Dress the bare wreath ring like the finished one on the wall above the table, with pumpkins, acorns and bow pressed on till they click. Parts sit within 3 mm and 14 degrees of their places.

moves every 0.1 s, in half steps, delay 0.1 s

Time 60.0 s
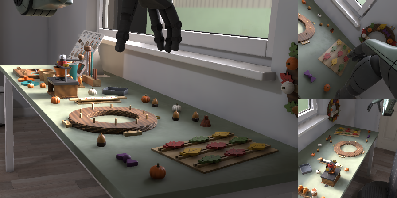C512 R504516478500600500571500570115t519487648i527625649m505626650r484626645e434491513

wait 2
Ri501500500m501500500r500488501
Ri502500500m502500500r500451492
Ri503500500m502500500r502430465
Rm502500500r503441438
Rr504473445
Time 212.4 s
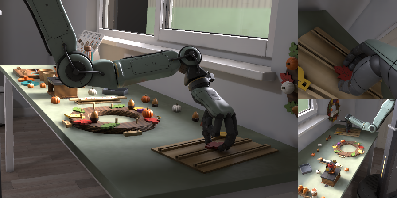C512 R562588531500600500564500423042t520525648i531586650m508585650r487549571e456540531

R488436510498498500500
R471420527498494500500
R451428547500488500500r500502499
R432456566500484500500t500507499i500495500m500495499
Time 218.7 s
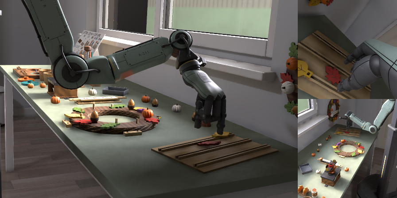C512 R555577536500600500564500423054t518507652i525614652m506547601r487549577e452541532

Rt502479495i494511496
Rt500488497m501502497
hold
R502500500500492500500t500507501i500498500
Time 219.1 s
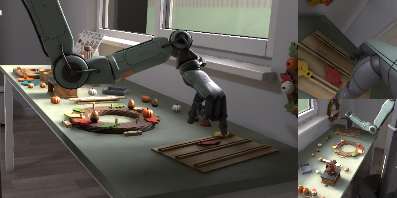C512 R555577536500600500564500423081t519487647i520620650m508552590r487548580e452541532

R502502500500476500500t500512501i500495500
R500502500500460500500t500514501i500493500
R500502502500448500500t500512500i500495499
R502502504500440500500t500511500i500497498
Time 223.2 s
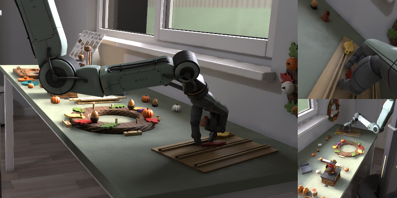C512 R554590540500600500580500561019t520529648i520583649m508552582r487549573e448543520

R500498500r500500503
R500474500t500496501i500504501m500500504r500500504
R502450498t500494500i500506500m500500505r500499504
R504448484t500492500i500507500m500500505r500499504
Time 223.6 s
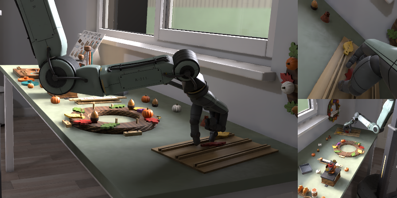C512 R554586540500600500580500561028t519524649i520589650m508552585r487549576e449543520

R503460472
R501480480
R502494494
hold
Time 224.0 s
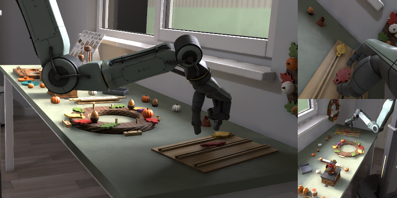C512 R555579536500600500580500561038t519517649i520595650m508552589r487548579e451542519

hold
R502502504500508500500t500504500i500499500
R506504508500516500500t500507500i500495500
R508504510500520500500i500492500
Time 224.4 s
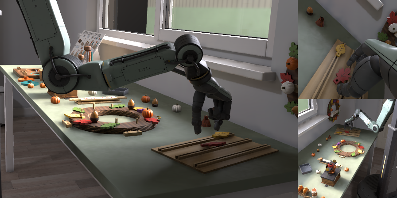C512 R555579536499600500582500557036t519519649i520595650m508552589r487548580e450542520

R508506512500520498500t500504500i500495500
R508508512500520498500t500503500i500496500
R506508510500518500500t500503500i500496500
R506506508498516500500t500499500i499500500
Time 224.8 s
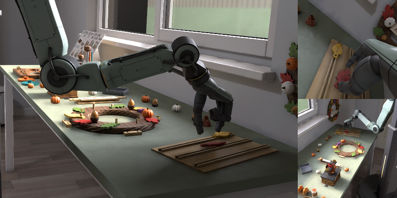C512 R557580539500600500590500544027t519525649i520588650m508552589r487548580e449543521

R508508508498516500500t500504499i500496499m500500499r500501499
R508510508500516498500t500501500i500499500m500501500r500501500
R506512508500514498500t500502500i500498500
R504516506500510500500t501507499i501493499m500500498r500500498
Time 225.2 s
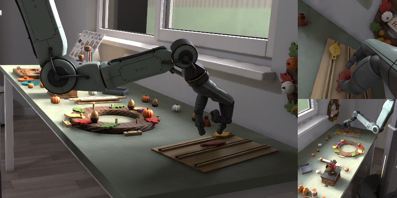C512 R559582541500600500595500532023t519527648i520585649m508552589r487549579e448543523

R502518504500508500500t500500501i500501500m500500501r500500501
R502520502t500502500i500499500m500500501r500500501
R500520500500502500500t499497501i499503501
R500520500
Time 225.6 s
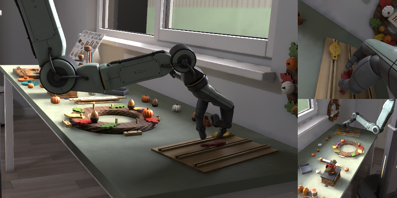C512 R560586541500600500596500528020t520529649i520584649m508552589r487549580e447543523

R498520500t500498500
hold
R500502500
hold
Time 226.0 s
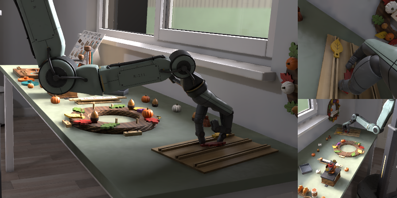C512 R560589541500600500596500527023t519527649i520585650m508552589r487549580e447543523

hold
R502502496500496500500
R502502492500494500500
R502502490500490500500
R500502492500486500500
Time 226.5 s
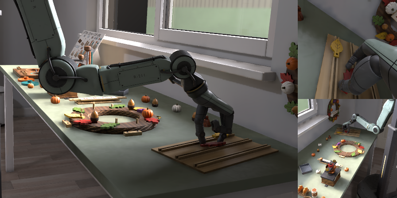C512 R560589541500600500595500531023t520527649i520585650m508552589r487549580e447543522

R500502492500484500500
R500502492500482502500
R502500492500482502500
R502500492500482500500
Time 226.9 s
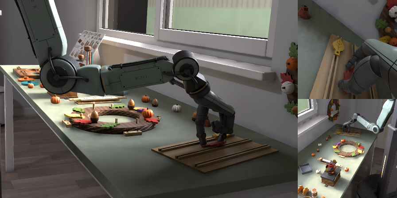C512 R560589539500600500590500543023t520527649i520586650m508553589r487549580e450542521

R502500490500482500500
R500498490500482500500
R500498492500482500500t499500500i500499500
R502498494500484500500
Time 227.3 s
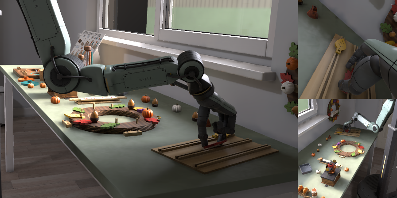C512 R560589537500600500583500555023t520527649i520585650m508553589r487549580e452542520

R502500496500490500500
R502500498500494500500
hold
hold
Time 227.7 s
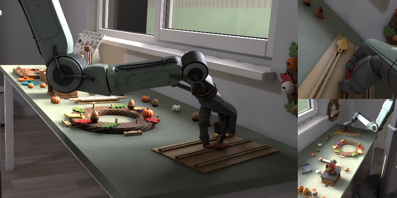C512 R560589536500600500579500561023t519527649i520585650m508553589r487549580e454541519

hold
R498500502
R496498504
R496492504
R496484504500502500500
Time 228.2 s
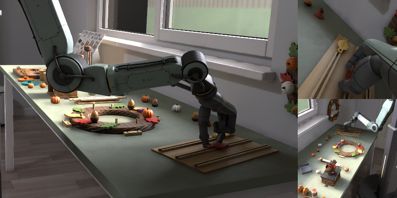C512 R560588537500600500579500561023t519527649i520585650m508553589r487549580e453541519

R498472502500512500500
R498464500500522500500
R496454496500530500500
R494452492500534500500
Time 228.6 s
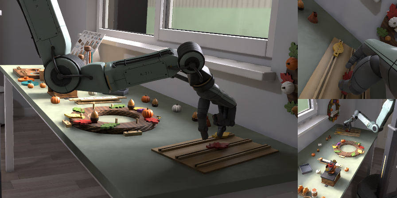C512 R559580536500600500588500548023t519527649i520585650m508553589r487549580e451542520

R496470494500522500500
R498492500
R500500500
hold
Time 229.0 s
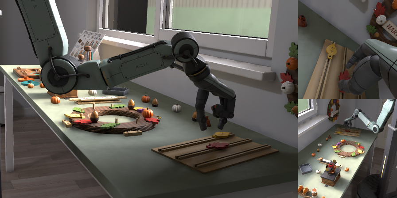C512 R558577536500600500592500539023t519527649i520585650m508553589r487549580e449542521

Ri500501500
Rt500496501i500506501m499500504
Rt500484502i502517502m499503523
Rt500473501i506528501m498527549
Rt501470499i507529499m500564553
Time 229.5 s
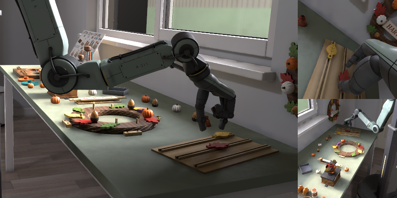C512 R558576536500600500592500539039t519517650i521598652m507553605r487549580e449542521

Rt501479498i507518498m501561533
Rt500486497i506510498
Rt500493498i504506498m501519500
Ri502504499
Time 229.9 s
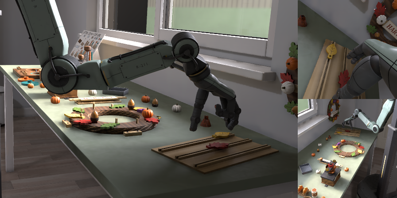C512 R558576536500600500592500539111t520490648i530623650m508617650r487549580e450542521

Rt500503501i500499500m501499500
R500498500500510500500t500508501i500497500m500490500
R500494500500526500500t500512501i500493500m500488500
R498494498500542500500t500512500i500491500m500489500
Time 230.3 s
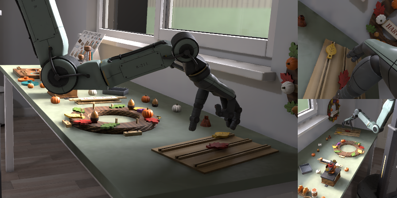C512 R558576536500600500594500534106t520494649i531621650m508616650r487549580e448543521

R498498498498556500500t500511500i500491500m500490500
R498502498498562502500t500510500i500490500m500489500
R500500500500562500500t500511500i500490500m500489500
R500500498500564500500t500511500i500489500m500495500
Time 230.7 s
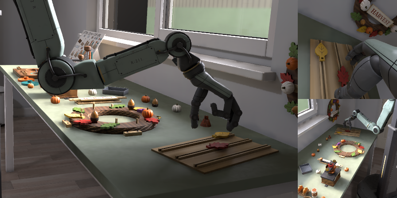C512 R558576535499600500600501491079t520508649i530608650m508603650r487549580e446543525

R498500498498564500500t500503500i500490500m500495500
R498498498498564500500t500503500i500495500m500496500
R500500498498562500500t500502500i500496500m500497500
R500500498498562500500t500503500i500499500r500500499
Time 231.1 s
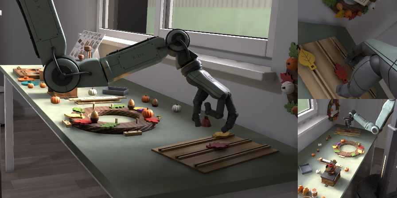C512 R558576535500600500583500445063t520515649i530598650m508596650r487549580e450542529

R498500498500562502500t500499500r500499500
R500508500500552502500t500499500
R500518500498536502500t500506500i500497500m500497500r500500499
R500514500498520500500t500501500i501500500m500499500r500501500
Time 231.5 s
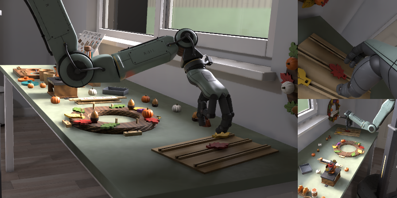C512 R558577534500600500553500415062t520516649i530596650m508596650r487548580e458538534

R500506500500508500500i500499500m500501500r500500501
Rm500501500r500500501
Rt500499500
Rt500501500i500499500
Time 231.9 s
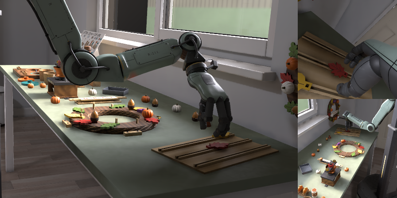C512 R558578534500600500548500412059t520517649i531595650m508595650r487548580e459538534

R510504494t500501500
R526512485t500505500i500498500m500498500r500500499
R528522483t500502500i500498500r500500499
R520528488t500503500
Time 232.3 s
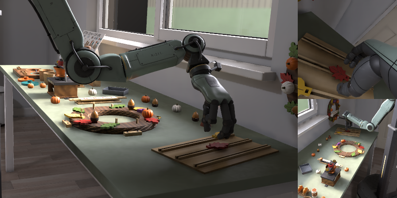C512 R562581532499600500548500412055t520520649i531594650m508594650r487549579e462537534

R512526494t499500500r500500501
R504522498t500502500i500498500m500499500
R498522500t500508499i500495499m500496499r500500498
R498522500t500500499i500499500m500499500r500499500
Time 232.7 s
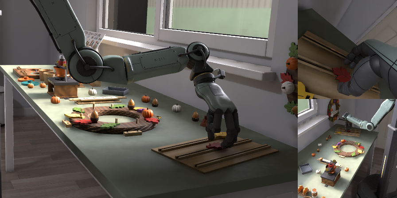C512 R563587531500600500548500412050t520523649i531591650m508592650r487549579e462537533

R500516500t500498500r500500501
R500506500r500500501
hold
hold
Rt500503500i500497500m500498500
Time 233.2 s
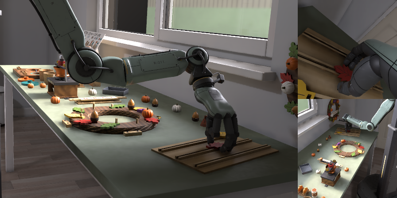C512 R563589531500600500548500412052t519521649i531591650m508592650r487548580e462537533

Rt500506500i500494500m500494500
Rt500509500i500491500m500491500
Rt500511500i500490500m500489500
Rt500501500i500498500m501500500
Rt501508499i499497499m500499499r500500499
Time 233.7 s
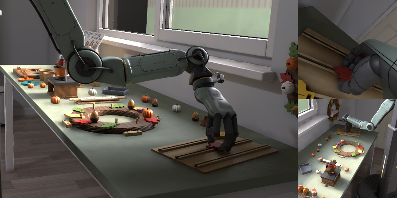C512 R563589531500600500548500412042t519524650i531586651m508585651r487548580e462537533

Rt501514497i499495498m500497498r500500496
Rt502517496i499492498m499494498
Rr500500496
Rt501516497i499489498m500491498r500500497
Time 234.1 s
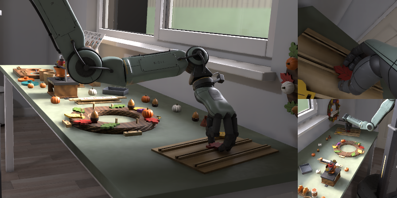C512 R563589531500600500548500412042t520526649i531587650m508586650r487548576e462537533

Rr500500497
Rm500492498r500501497
hold
R500492500t501517497r500501497
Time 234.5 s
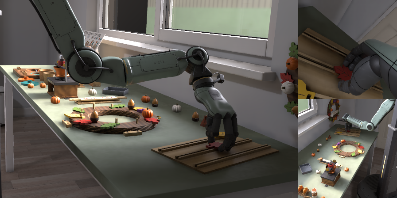C512 R563589531500600500548500412041t519525649i531586650m508585650r487549572e462537533

R500468500
R494442506502498500500r500501497
R477422521502492500500
R457420539500488502500
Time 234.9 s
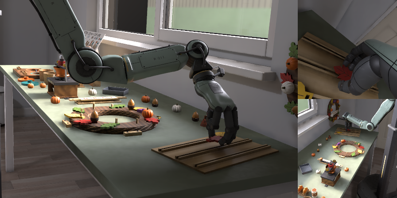C512 R562580532500600500549500413041t519525649i531586650m508585650r487550569e461537534

R436446562498482502500r500501499
R420474576500478502500
R412492580500478500500
R412500582500478502500
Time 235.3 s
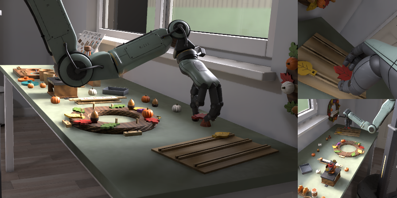C512 R547569546500600500561500421041t519525649i531586650m508585650r486551568e449542535

R412502582500476502500
R412502582500476502500
R412502582500476502500
R412502580502476502500
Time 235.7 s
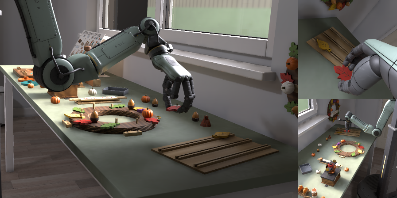C512 R528569565501600499574499433041t519525649i531586650m508585650r486551568e436545535

R412502580502476502500
R412502582500476502500
R412502582500476502500
R414502582502476502500
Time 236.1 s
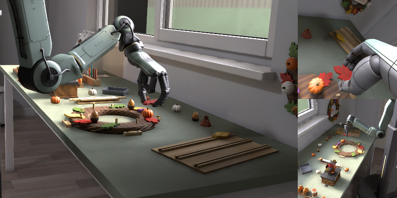C512 R508569582501600499585499447041t519525649i531586650m508585650r486551568e428546534

R412502582502476504500
R412502582502476504500
R414502582500476502500
R412502582500476502500
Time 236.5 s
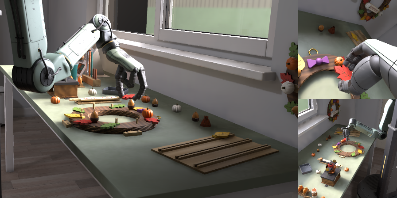C512 R489569601501600500593499464041t519525649i531586650m508585650r487551568e425546537

R412502582502476502500
R412502582502476502500
R414506582500476502500
R424514574500480502500t502517496
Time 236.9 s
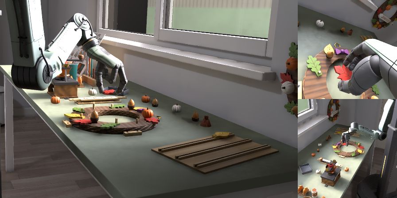C512 R469569619501600500598499481041t519525649i531586650m508585650r486551568e422545543

R447534549502486502500
R471542527502492502500
R488526508
R498506502502498502500
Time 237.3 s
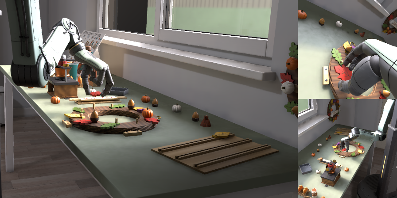C512 R459576628501600500599499490041t520525648i531586650m508585650r487551568e421544545

hold
hold
R500510500
R502520500
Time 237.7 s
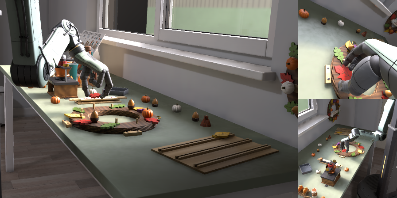C512 R459576628500600501600500491041t520525648i531586650m508585650r487551568e421545545

R504520502
R502514502
R500510500
R500510498
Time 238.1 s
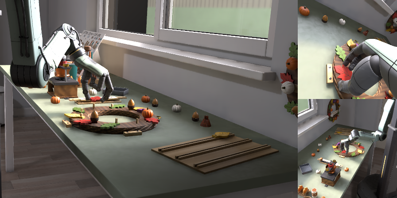C512 R460580629500600500600500491041t520525648i531586650m508585650r487551568e421545544

R500510498
R500510500
hold
hold
